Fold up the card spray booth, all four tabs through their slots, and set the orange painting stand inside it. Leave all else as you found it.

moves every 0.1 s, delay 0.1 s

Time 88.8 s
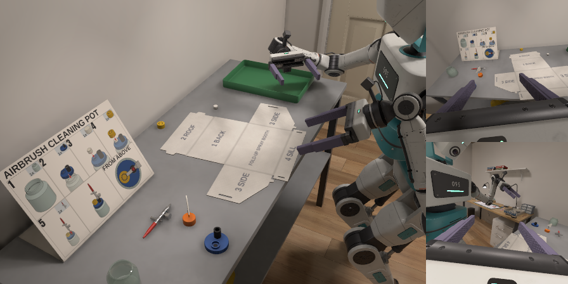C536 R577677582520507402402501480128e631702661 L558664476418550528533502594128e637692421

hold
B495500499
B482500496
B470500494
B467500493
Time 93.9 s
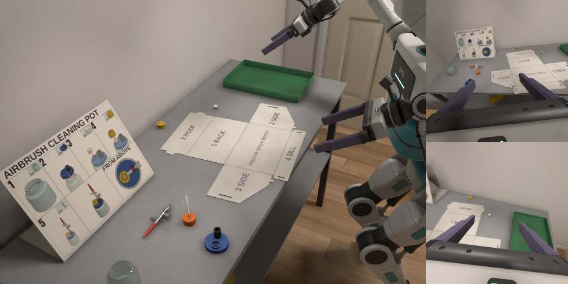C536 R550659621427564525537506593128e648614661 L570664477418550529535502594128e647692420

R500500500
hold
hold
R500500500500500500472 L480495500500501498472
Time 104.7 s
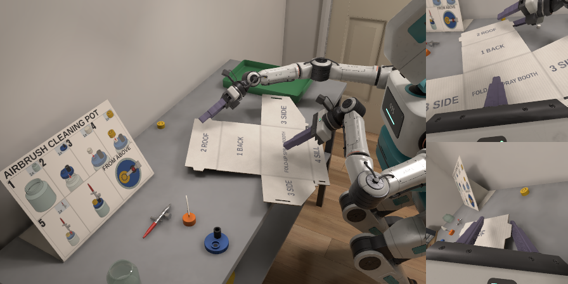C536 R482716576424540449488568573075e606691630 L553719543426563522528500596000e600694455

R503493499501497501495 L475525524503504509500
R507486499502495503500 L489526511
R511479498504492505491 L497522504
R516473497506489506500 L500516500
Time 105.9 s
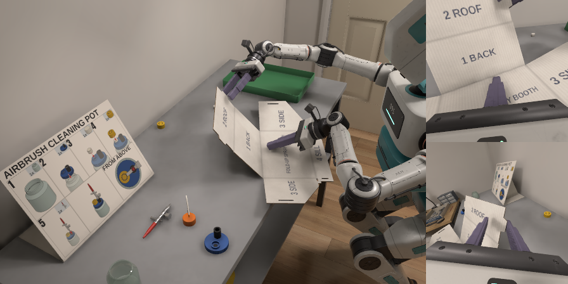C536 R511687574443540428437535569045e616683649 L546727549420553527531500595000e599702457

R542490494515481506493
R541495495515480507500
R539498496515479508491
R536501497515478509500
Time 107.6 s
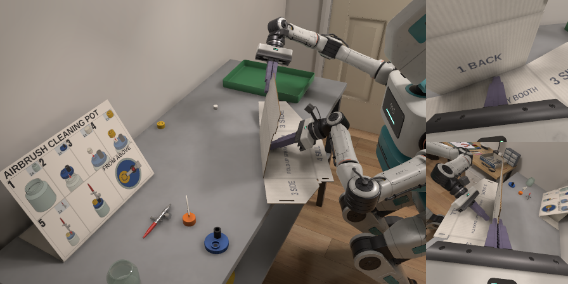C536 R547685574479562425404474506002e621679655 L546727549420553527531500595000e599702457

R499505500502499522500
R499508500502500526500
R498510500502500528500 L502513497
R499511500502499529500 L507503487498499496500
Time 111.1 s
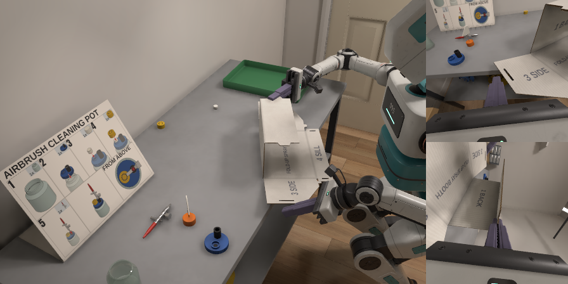C536 R548693574432499427501400501002e647702677 L548724464428562533542500591000e663692409

L504471512499496499500
R501505499 L507463519499495498500
L509461526499494498500
Re500501501 L510464534499493498500e461496511
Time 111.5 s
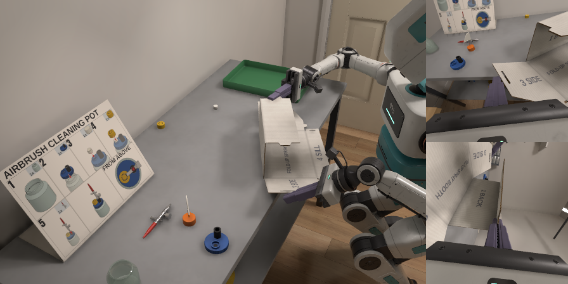C536 R549693574433499426501400501002e647701677 L550712471428564527535500594000e654692411

L510471540500492497500
L510484542500493497500
L510495540499494498500
Re500501501 L508500537499496499500e466489521
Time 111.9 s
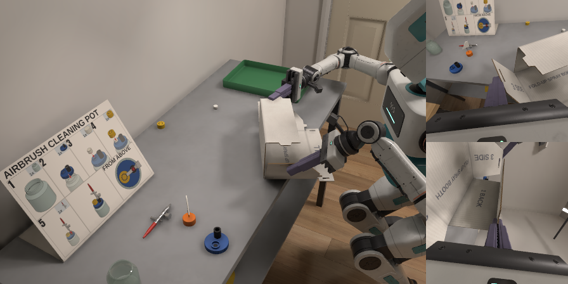C536 R549693574433499426501400501002e647701677 L554701487427566518525500597000e634690418

L506501534500498499500e474488519
L504500526
L502501520
L501501515
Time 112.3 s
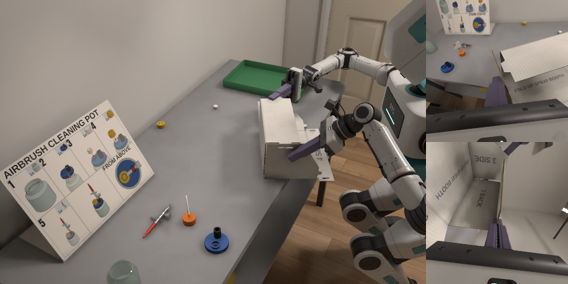C536 R549693574433499426501400501002e647702677 L556701501428567516521500598000e624686425

L501501512500500500500
L500500509
L500500506
L500501501
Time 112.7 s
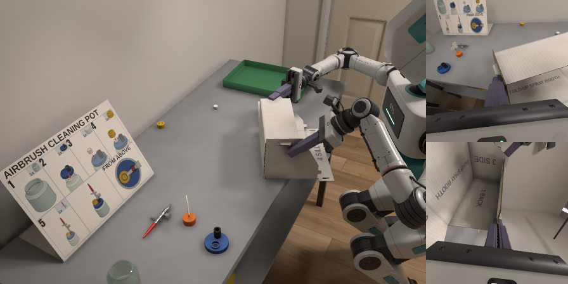C536 R549693574433499426501400501002e647702677 L556701504427567515520500598000e621685427

R500505499501500498500 L501500493
L509493483
L516486476
L512489484
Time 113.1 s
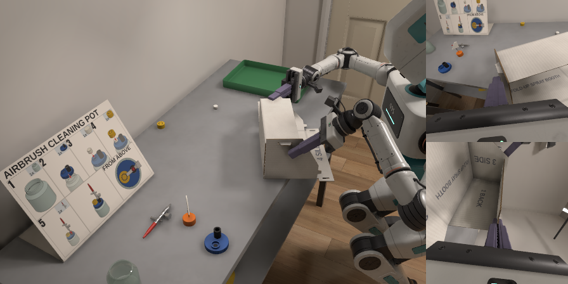C536 R549693574433499426500400500002e647702677 L559699500427567516522500598000e628686423

L504497495
hold
hold
R499505499500500498528 L499500500500500500536
hold
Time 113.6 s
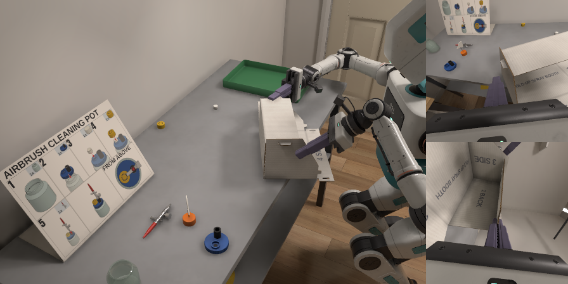C536 R549693574433499426500400500002e647702677 L561698497427567516522500598000e629685422

hold
L500501499
hold
hold
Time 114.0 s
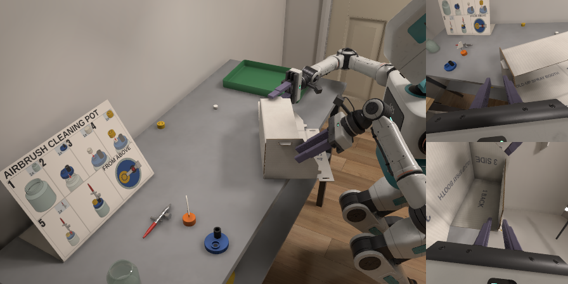C536 R548694574432501426499400500030e647703677 L561698497427567516522500598036e629686422

R502500503 L502499501500499499500
R511499514502501498500 L516491502499494493500
R520499529504503495470 L530483503498489487500
R523502539506504492500e542481513 L536486509497488486500e480463526
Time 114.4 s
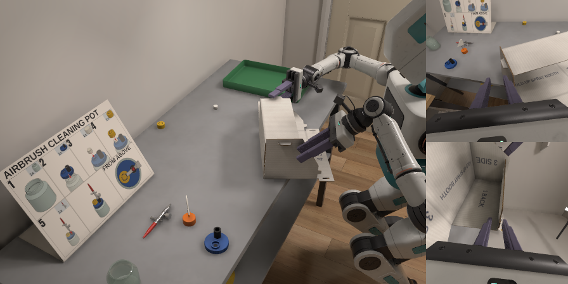C536 R551694578432504427497400498030e654699680 L566695498432572512516499599036e624680427

R519508543509506488500 L534497514497490488500e489461523
R511514543512508483500 L522513518498494493500e495473515
R504519543514510480500 L508527519e498487508
R501521544514511479500 L492534513e497502502
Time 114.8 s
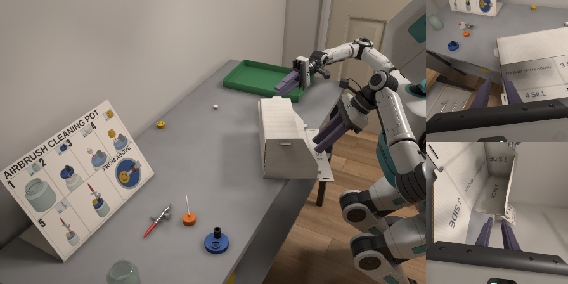C536 R558698597428529437476404484005e666693683 L577697505441581502503501600036e620668434

R501522544515511479500 L482533506
R501523543515511479500 L480530502
R502524540514510481500 L483524500500500500464
R501530532511507486500 L490514500
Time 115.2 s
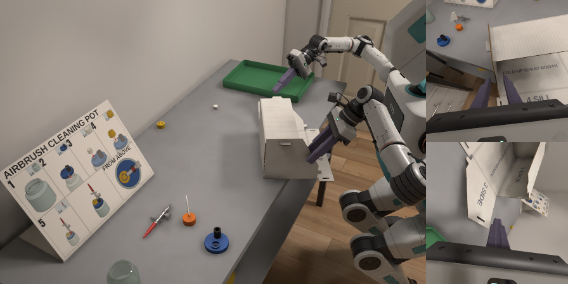C536 R557708616433562459446421471000e662690682 L570710507442581502504501600036e618674433

R498538522506504492500
R497538508503502496500
R497531495
R498517487
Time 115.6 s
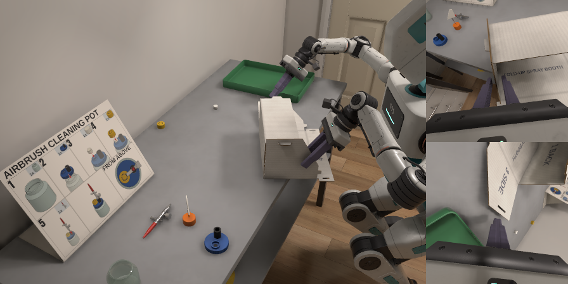C536 R557723623438572468436431467000e661692682 L568713507442581501503501600006e618675433

R499503486
R501486487500503500500 L500501500
R503471488500506501500 L500502500
R505461480500508501500e483484494
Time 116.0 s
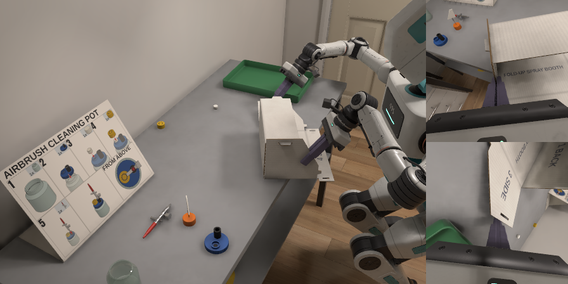C536 R556721618437572471435430469000e657691681 L568713507442581501504501600002e618675433

R505458473500510500500e475479491
R504462464499511500500
R503470459499512501500
R503484456500512500500
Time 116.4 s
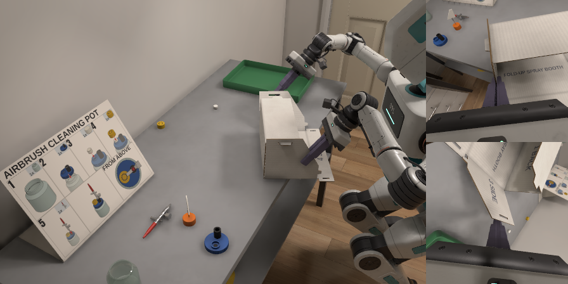C536 R559704606432571481432430481000e644682675 L569713507441581502504501600002e618675433

R502495456500510500500
R502500460500507501500
R501501466
R500499475500501500500
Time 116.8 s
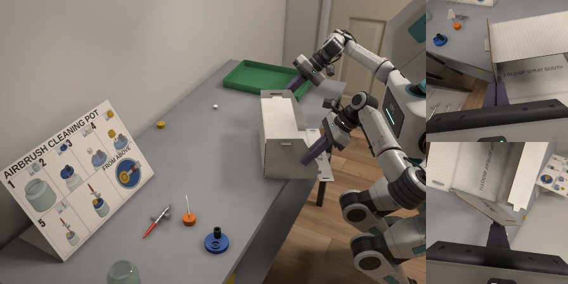C536 R561702588430571490430429490000e629675662 L569713507441581502504501600002e618675433

R499500484
R499500488
R499500490e495495493
R499500491e497495495
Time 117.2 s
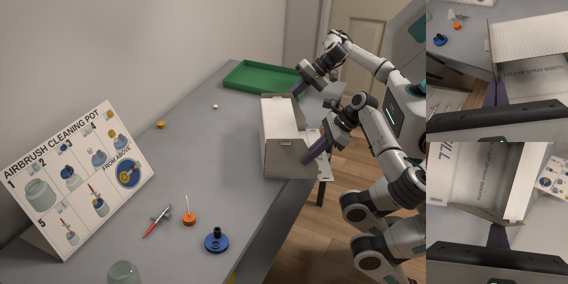C536 R561702581430571491430429490000e625673658 L569713507441581502504501600002e618675433

R499500493
hold
hold
hold
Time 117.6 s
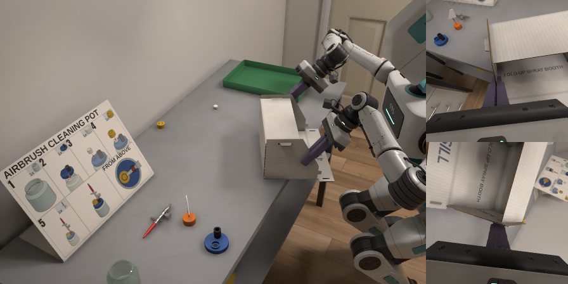C536 R560702580430571492430429490000e624672656 L569713506441581501503501600002e618675433

R504502509499498500540 L494500503
R507504521499498500540 L486498504500501498500
R508504521499500500540 L471496504500500497500
R507503510500500500540 L458495503500499495500
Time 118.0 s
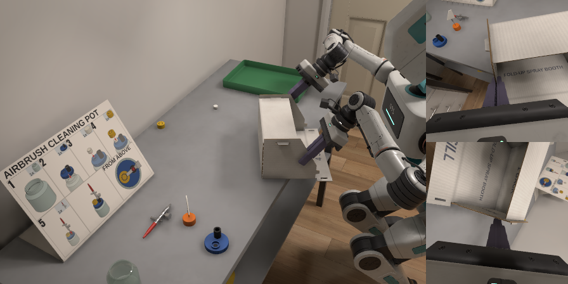C536 R562703585430570490430429490000e629675663 L564712507443582502504501600002e616675435

R505504496500500500540 L448494503500499494500e485496520
R502505485500500500540 L444494504500500494500e483494526
R497507468498501502528 L448494503500500494500
R492507454496503505500 L456495503500500495500
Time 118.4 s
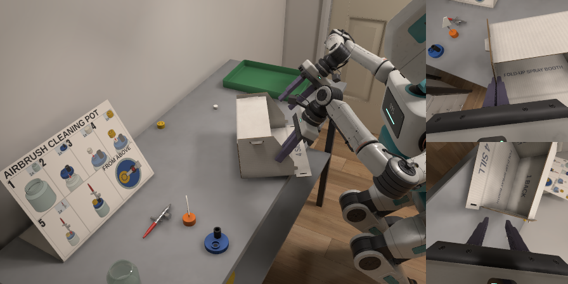C536 R564704582429570490431428491066e625674658 L542709508452588501503500600002e608673446

R490507447495504506500 L469497502500500497500
R490509446495504506500 L481499501500500498500
R492517456496503505500 L491500500
R494525470497501504500
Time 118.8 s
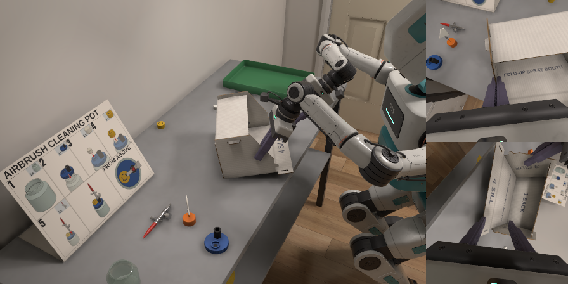C536 R561709559423563490436423500066e612674639 L530708508456590501503500600002e604672453

R492527486e491513488
R489524496499500501500e496511498
R484514501
R481505502500500500460
